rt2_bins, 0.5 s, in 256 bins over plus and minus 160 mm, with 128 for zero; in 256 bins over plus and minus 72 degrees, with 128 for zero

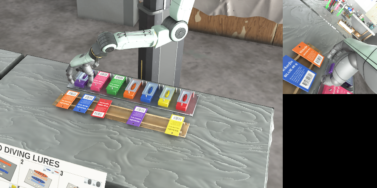R -56 -520 75, -3 -1 -100, -80 -59 3, 61, tips 19 16 148, 30 96 149, 8 96 150, -14 48 79. Base. Camera 1232 -1117 1113, -63 46 -62, 58 82 2

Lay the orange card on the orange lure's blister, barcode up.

0 139 69 106 128 128 128 119 128 128 128 128 128 128 128 128 128 128 128 128 128 128 128
